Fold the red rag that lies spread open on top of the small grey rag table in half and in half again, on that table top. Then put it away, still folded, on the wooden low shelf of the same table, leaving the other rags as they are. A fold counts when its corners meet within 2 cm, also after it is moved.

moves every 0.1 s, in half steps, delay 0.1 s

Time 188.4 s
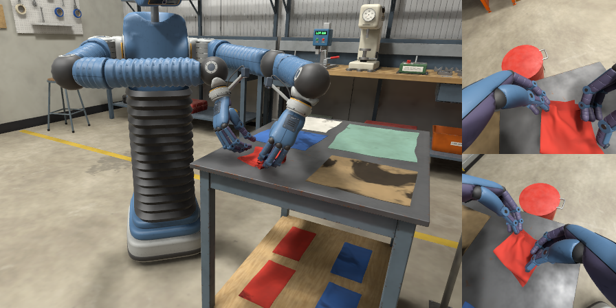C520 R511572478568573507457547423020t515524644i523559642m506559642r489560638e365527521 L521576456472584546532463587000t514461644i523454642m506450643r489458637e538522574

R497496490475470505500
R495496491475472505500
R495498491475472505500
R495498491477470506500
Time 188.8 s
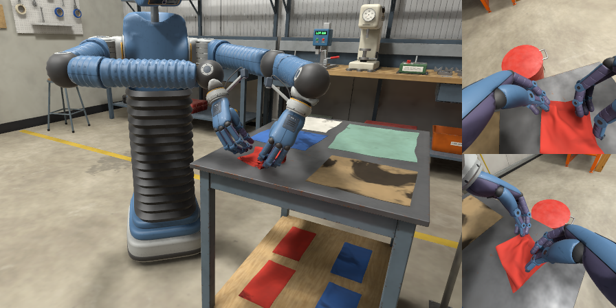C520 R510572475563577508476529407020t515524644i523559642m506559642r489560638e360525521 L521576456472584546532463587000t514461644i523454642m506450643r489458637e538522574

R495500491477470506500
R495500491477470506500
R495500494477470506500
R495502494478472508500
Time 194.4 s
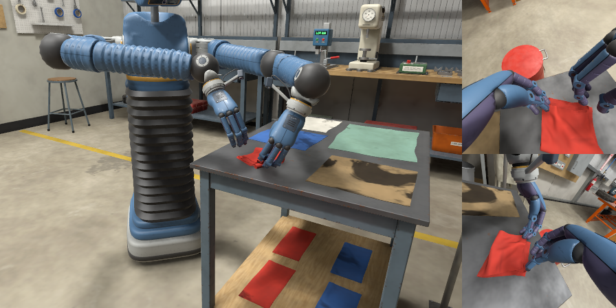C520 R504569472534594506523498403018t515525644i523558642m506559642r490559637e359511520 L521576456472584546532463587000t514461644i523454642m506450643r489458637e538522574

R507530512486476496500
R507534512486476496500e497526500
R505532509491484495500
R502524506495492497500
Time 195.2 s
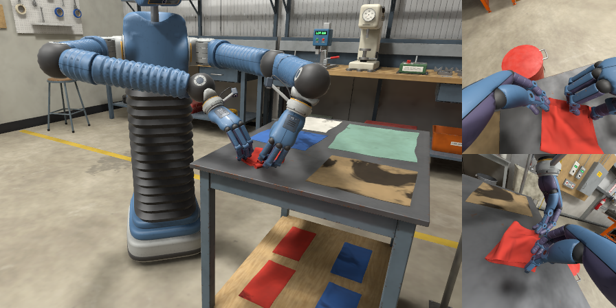C520 R507580474537593502540486409025t515522644i523562642m506561642r490563637e357518520 L521576456472584546532463587000t514461644i523454642m506450643r489458637e538522574

R497498505496500498500t500507500i500497499m500498499r500493500 L490496503
R495498507495500497500t500513500i499493498m499496499 L484496503
R494498508493500498500t500517500i499491497m499494498 L484496503
R495498509493500498500t500514499i499492498m500494499r500497500 L483496504
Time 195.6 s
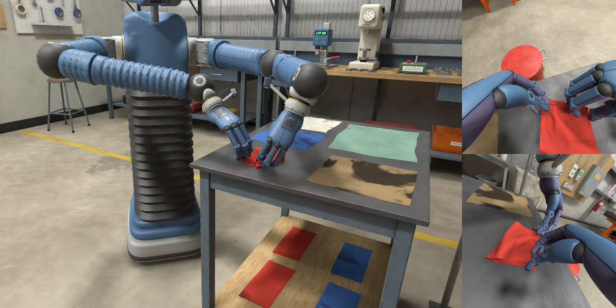C520 R506580475537593500540484410015t516528645i522558641m506559641r490557637e356518520 L519576456472584546532463587000t514461644i523454642m506450643r489458637e538522574

R496498508495500497500t500511499i500493499m500494499r500495500 L483494504
R497496505495500497500t500506499m500495500r500494500 L487494503
Rt500502499i500496500m500496500r500494500
R497496503t500499500i500497501r500496500
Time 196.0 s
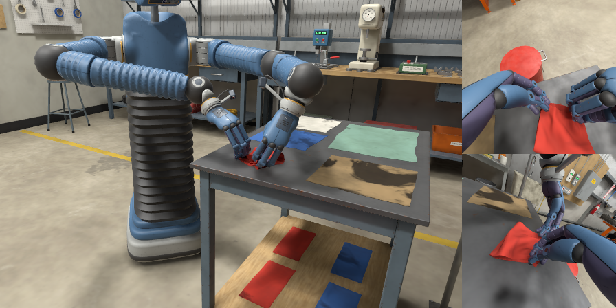C520 R506580476539592496540479411000t515540644i522551640m506552641r490550638e354519520 L517576456472584546532463587000t514461644i523454642m506450643r489458637e539522574

Rt500499500m500498501r500497500
Rt500499500m500498501r500497500
Rt500499500i500499500
hold
Rt500499500r500499500
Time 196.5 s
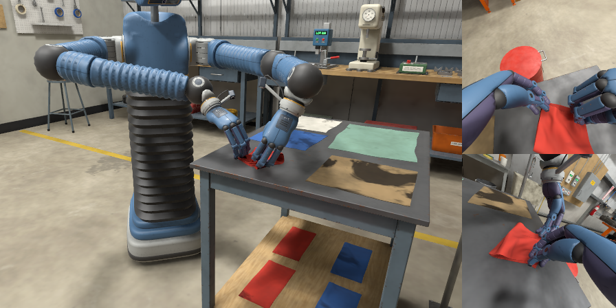C520 R506580476539592496540479411000t515536644i523549642m506549642r490545638e354519520 L517576456472584546532463587000t514461644i523454642m506450643r489458637e539522574

R497494503
R497490503i500501500
R498488501t500498500m500501501r500502500
R498488501r500504500
R497490503t500494500i500504501m500505500r500509500
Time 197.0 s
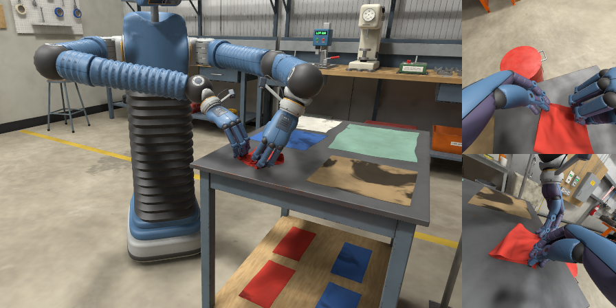C520 R506579476539592496540479411000t515535644i523550642m506549642r490546638e354519520 L517576456472584546532463587000t514461644i523454642m506450643r489458637e539522574

R495488504t500498500i500501501m500502500r500505500
R489480506t500495500i500504500m500504499r500506500
R485470507t500494500i500506500m500506500r500507500
R471454508t500493500r500507500
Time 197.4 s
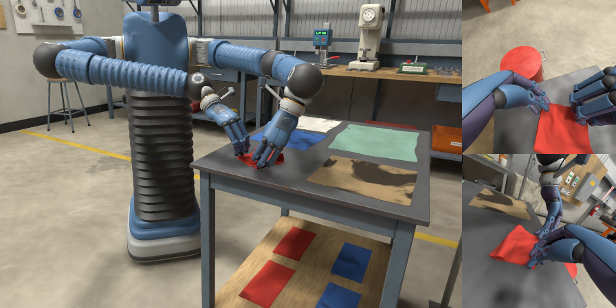C520 R505577477539592496540479411006t515531644i523552642m506553642r490553638e353518520 L517576456472584546532463587000t514461644i523454642m506450643r489458637e539522574

R460444512
R466454509
R484480505m500501500
hold
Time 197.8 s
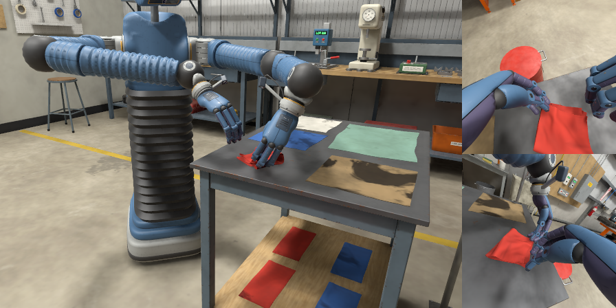C520 R499568478539592496539479411018t515526644i523558642m506558642r490560638e346512520 L517576456472584546532463587000t514461644i523454642m506450643r489458637e539522574

hold
R498496501
hold
hold
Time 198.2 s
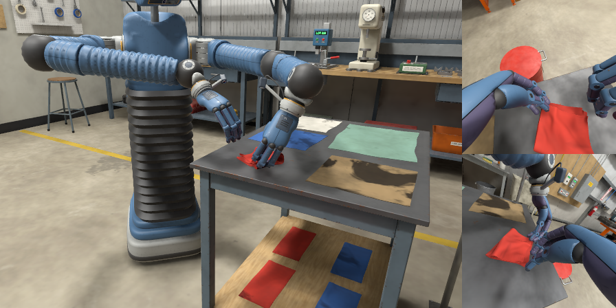C520 R499568478539592496540479411018t515526644i523558642m506559642r490560638e346512520 L517576456472584546532463587000t514461644i523454642m506450643r489458637e539522574

L498498504
R498496501 L498500504t502486498
L497500503t502495499i499501498m500502497r500495500
Lt501506501i500494500m500497499r500490500
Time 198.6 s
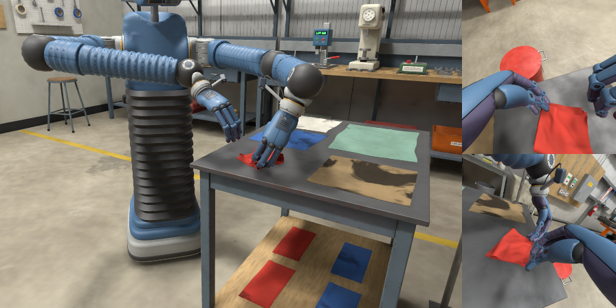C520 R499568478539592496540479411018t515526644i523558642m506559642r490560638e346512520 L517577456472584546532463587000t514461643i523454642m506450643r489458637e539523574

Lt501511501i501490500m500494499r500487500
Lt500512501i500492501m500494500r500490500
Lt500507500m500496500
Lm500499500
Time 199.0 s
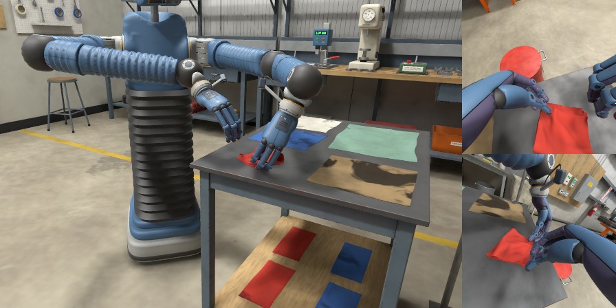C520 R499568478539592496540479411018t515526644i523558642m506559642r490560638e346512520 L516577456472584546532463587011t515471644i523445642m506445642r489445637e539523574

hold
R491494502t500497500i500502500m500502500r500502500 L498492501t500502500i500498500m500498500r500498500
R477490501501498502500t500493500i500506500m500505500r500505500 L496486498
R454482501501498504500 L492480499497504497500t500503500i500498500m500498500r500498500
R429472501499498508500 L485478504493514495500i500498500m500498500r500498500
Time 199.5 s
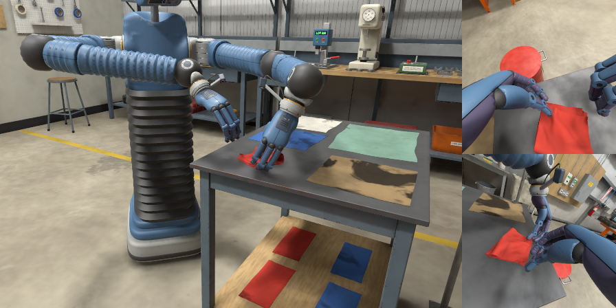C520 R497567478539592496540480411023t515523644i523561642m506561642r490562638e344512520 L516576455472584546532463587017t515474644i523443642m506442642r489442637e538522574

R409464502500496510500 L485478513488522492500t500503500i500498500m500498500r500498500
R398460501500494510500 L482480520484528490500i500498500m500498500r500498500
R392462500500494510500e416460514 L483484524484532490500
R392462500500494513500e417462519 L483490527482534491500i500499500e520498515
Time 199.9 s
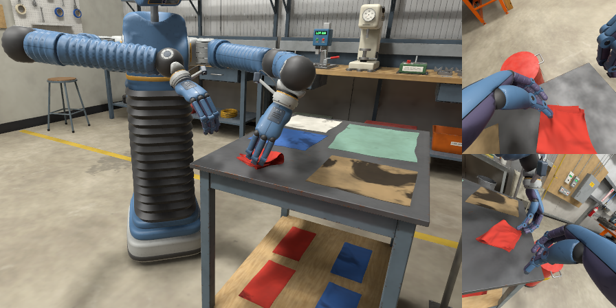C520 R479561479533594497544482412030t515519644i523564642m506564642r490565638e329505521 L514573457483589543542467584022t515477644i523440642m506440642r489439637e541521576

R392460500500494513500e417466521 L484494528481532492500
R392460500500494513500 L488498533481532492500
R392460500502494512500 L488502536482532494500
R393462502502494512500 L486502537481532495500
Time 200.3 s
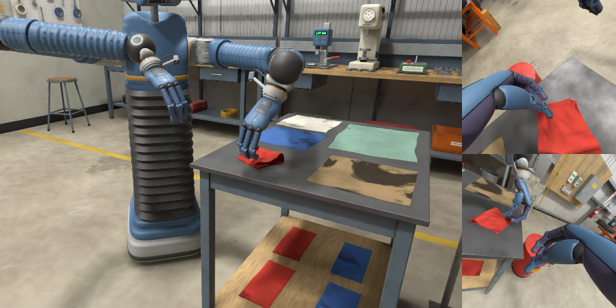C520 R456554478525597498549485414030t515519644i523564642m506564642r490565638e309497526 L512572462499595532560475576023t515477644i523439642m506439642r489439637e549520582

R393462502500496513500 L488502536479532496500
R393462502500494513500 L488500536481532495500
R392460500500494513500e431482536 L488502533482530494500
R392462500502494512500e429482540 L490502526486524496500
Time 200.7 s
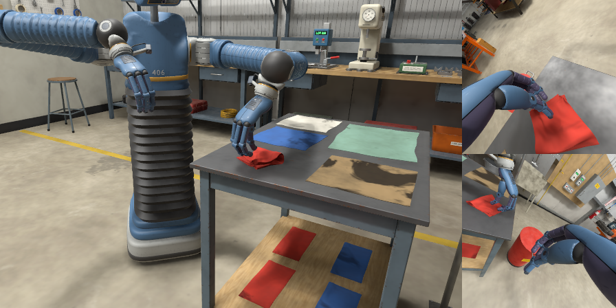C520 R433546479517599498553490416030t515519644i523564642m506564642r490565638e291493533 L510574469509598517576482562023t515477644i523439642m506439642r489439637e557523590

R393460502502496512500 L495500519490516498500
R393464502500496513500
R398460501500494513500
R400462501500494513500
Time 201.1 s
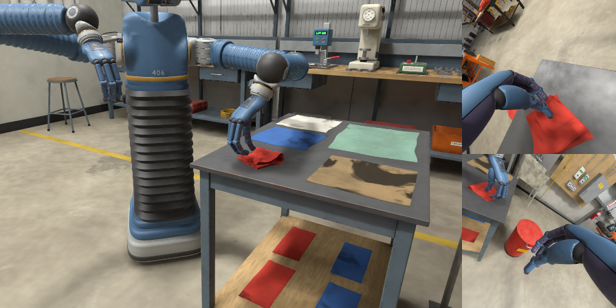C520 R406538479507600499557495418030t515519644i523564642m506564642r490565638e272489545 L509575472513599508583485554023t515477644i523439642m506439642r489439637e561524594

R412468502500496510500e455498534
R436474501501498507500e471496524
R463482502501498504500e485498513
R484494503
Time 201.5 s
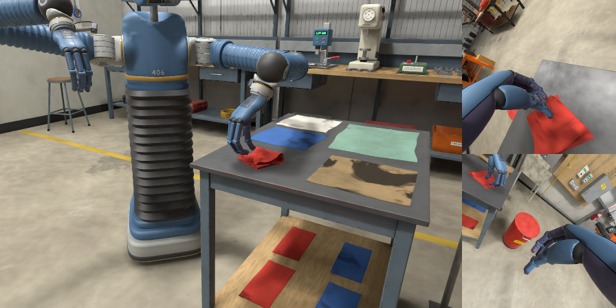C520 R390533479502600499560498420030t515519644i523564642m506564642r490565638e264489551 L509574472513599508583485554023t515477644i523439642m506439642r489439637e561524594

R497494503500500503500
hold
hold
hold
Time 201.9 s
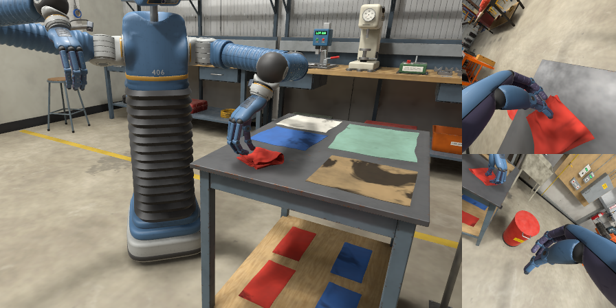C520 R388532479500600500560500420030t515519644i523564642m506564642r490565638e263489552 L509575472513599508583485554023t515477644i523439642m506439642r489439637e561524594

hold
R504496502 L504496502
R507498502 L505496503
hold
hold
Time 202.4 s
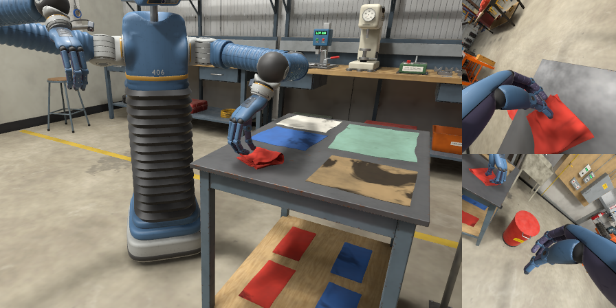C520 R389532479500600500560500420030t515519644i523564642m506564642r490565638e264489552 L509575472513599508583485554023t515477644i523439642m506439642r489439637e561524594

hold
Re505514493 L498508501
L498518501
L498524501
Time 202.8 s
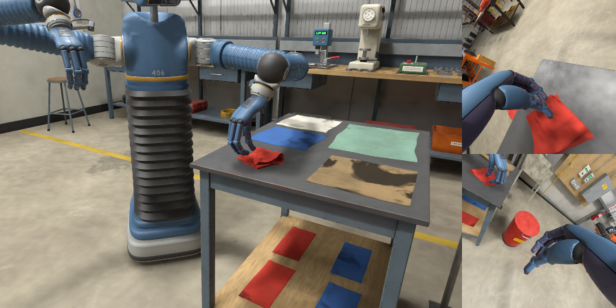C520 R389533479500600500560500420030t515519644i523564642m506564642r490565638e264489552 L509576472513599508583485554023t515477644i523439642m506439642r489439637e561525594

L500510500
L500510503
hold
hold
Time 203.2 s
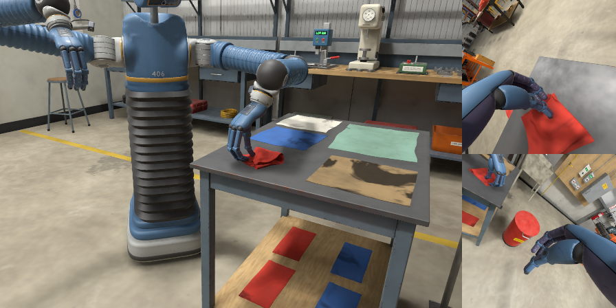C520 R389532479500600500560500420030t515519644i523564642m506564642r490565638e264490552 L509580472513599508583485554023t515477644i523439642m506439642r489439637e561528594

R501496502 L500500503t500498500i500502500m500502500r500502500
L498500501t500497500i500502499m500501500r500504500
L497498500t501490500i500505498m500502499r500506500
Lt501484500i499508498m500504499r500505500
Lr500504500
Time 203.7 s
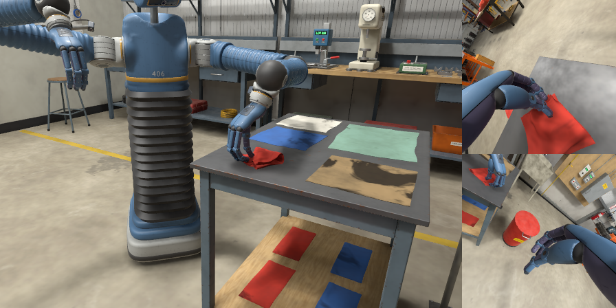C520 R389532479500600500560500420030t515519644i523564642m506564642r490565638e264490552 L509580471513599508583485554013t515471644i523443641m506442641r489444637e561528593

Lt500494500m500504500r500504500
Lt500500499i500502500m500503500r500505500
Lt500502500i501501501
Lt500502500m500501501r500503500
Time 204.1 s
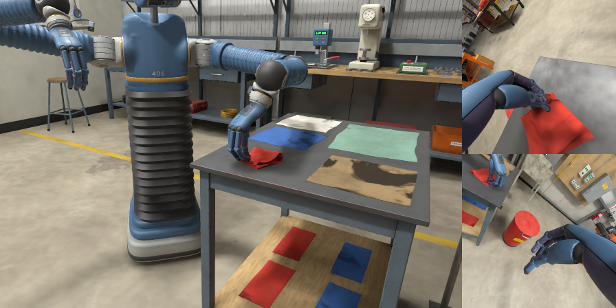C520 R389532479500600500560500420030t515519644i523564642m506564642r490565638e264490552 L509580471513599508583485554001t515463644i522449640m506446641r489448637e561528593

Lm500501501r500503500
Lt500502500
L500498503
Lt500502500i500500501
hold
L501498502
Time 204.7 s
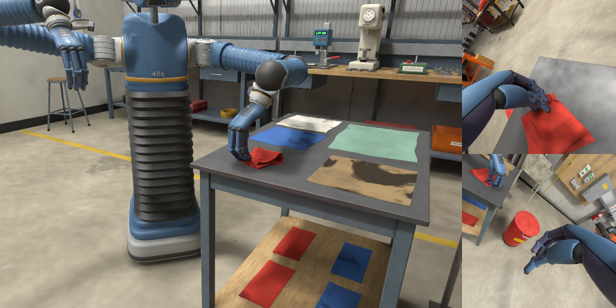C520 R389532479500600500560500420030t515519644i523564642m506564642r490565638e264490552 L508580471513599508583485554003t515466644i523449642m506448642r489453637e561528593

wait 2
L498494501i500499500
L498490501t500502499
L497488500t500504500i500497500m500498500r500497500
L493488498t500503500i500498500m500499500r500495500
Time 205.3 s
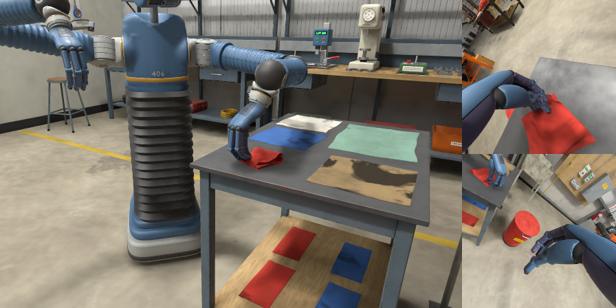C520 R389532479500600500560500420030t515519644i523564642m506564642r490565638e264490552 L508579471513599508583485554005t515468644i523449642m506448642r489453637e560528593

L491490495t500506500i500495500m500495500r500490500
L491490495t500508500i500492500m500493500r500489500
L491488495t500510500i500491500m500491500r500489500
L492486496
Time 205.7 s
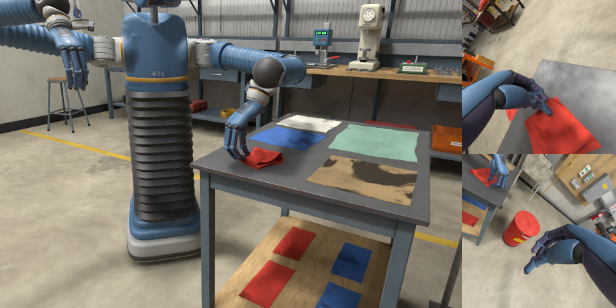C520 R389532479500600500560500420030t515519644i523564642m506564642r490565638e264490552 L506578470513599508583485554021t515476644i523440642m506440642r489440637e559527591

L493478498
L496474501
L498478501
hold
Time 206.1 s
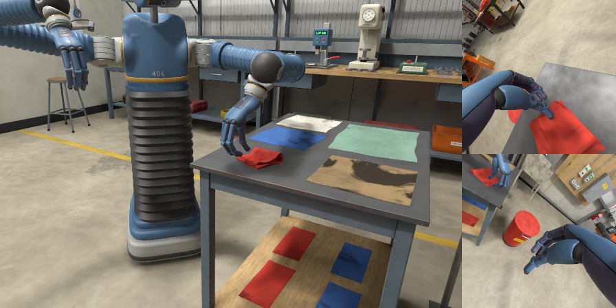C520 R389532479500600500560500420030t515519644i523564642m506564642r490565638e264490552 L505574469513599508583485554027t515479644i523437642m506437642r489436637e558526590

hold
hold
L510504510t500498500i500503500m500503500r500503500e503502503
L520510518t500496500i500502500m500501500
L521516516t499499500i500501500r500501500
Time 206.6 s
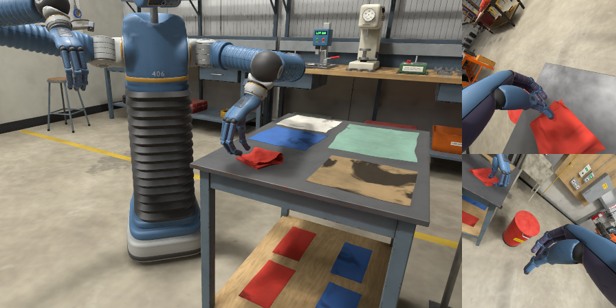C520 R389532479500600500560500420030t515519644i523564642m506564642r490565638e264490552 L505574469513599508583485554026t515479644i523438642m506437642r489437637e558525591

L513518510t500498500i500501500m500501500r500501500
L505518506t500501500m500502500
L503514503
L501508502
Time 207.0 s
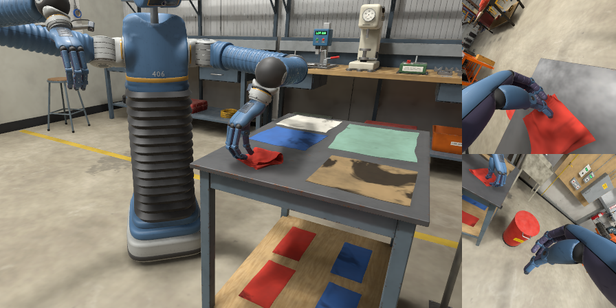C520 R389532479500600500560500420030t515519644i523564642m506564642r490565638e264490552 L508579471513599508583485554022t515477644i523440642m506439642r489439637e561527593

L500502503
L500500503
Lt500498500i500501500m500501500r500502500
L503498503t500497500r500504500
L504498505t500491500i500504499m500502499r500505500
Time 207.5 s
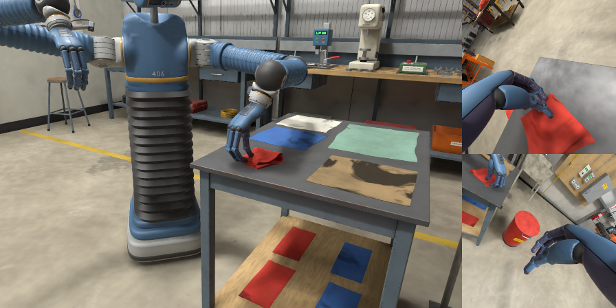C520 R389532479500600500560500420030t515519644i523564642m506564642r490565638e264490552 L508580471513599508583485554021t515477644i523441642m506440642r489440637e561528593

L504498505t501485500i499507498m500504499r500504500
L504498505t501484500i499508498m500505499r500503500
Lt501487499i499507498m500505499r500504500
Lt500490499i500506499m500505500r500505500
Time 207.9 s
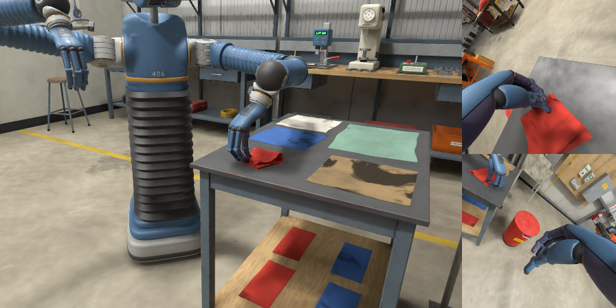C520 R389532479500600500560500420030t515519644i523564642m506564642r490565638e264490552 L509580472513599508583485554003t516464645i522448640m506445641r489445637e561528594

Lm500504500
L501494502t501490498i499507498m500504500r500503500
L501490502t501489498i498508498r500503500
L498488501m500504499
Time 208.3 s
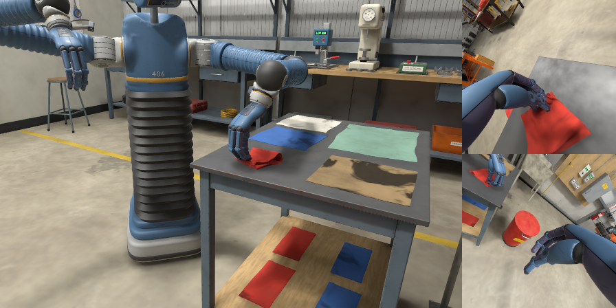C520 R389532479500600500560500420030t515519644i523564642m506564642r490565638e264490552 L509580472513599508583485554000t515462644i523448641m506449641r489450637e561528594

L498488501t501488498i499509497m500504499r500503500
Li499509497m500505499
Lt501487498r500502500
Lt501486498i498509497m500505499r500502500
